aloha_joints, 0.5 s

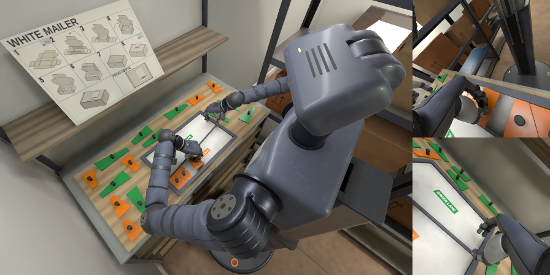R joints 33 60 -61 125 26 -63 57, 452 -216 97, 0 0 -100, 98 17 0, 36, tips 15 22 125, 24 72 125, 6 72 125, -10 40 66, -22 39 60. L joints 40 21 -59 92 81 -89 -77, 387 19 63, 0 0 -100, 69 73 0, 7, tips 15 -34 124, 24 -55 125, 6 -57 125, -10 -43 56, -22 -42 51. Torso joints 827. Base. Camera 83 324 889, 34 -45 -83, -79 -62 1
[0.699, 0.372, -1.028, 1.609, 1.406, -1.554, -1.338, 0.07, 0.015, -0.034, 0.124, 0.024, -0.055, 0.125, 0.006, -0.057, 0.125, -0.010, -0.043, 0.056, -0.022, -0.042, 0.051, 0.576, 1.052, -1.059, 2.178, 0.455, -1.104, 0.990, 0.37, 0.015, 0.022, 0.125, 0.024, 0.072, 0.125, 0.006, 0.072, 0.125, -0.010, 0.040, 0.066, -0.022, 0.039, 0.060, 0.827, 0.000, 0.000, 0.000]

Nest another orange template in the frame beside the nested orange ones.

[0.688, 0.374, -1.023, 1.604, 1.406, -1.543, -1.337, 0.00, 0.016, -0.043, 0.121, 0.022, -0.050, 0.123, 0.006, -0.054, 0.123, -0.011, -0.042, 0.056, -0.022, -0.042, 0.052, 0.576, 1.052, -1.059, 2.179, 0.455, -1.105, 0.990, 0.37, 0.015, 0.022, 0.125, 0.024, 0.072, 0.126, 0.006, 0.073, 0.125, -0.010, 0.040, 0.066, -0.021, 0.039, 0.060, 0.827, 0.000, 0.000, 0.000]
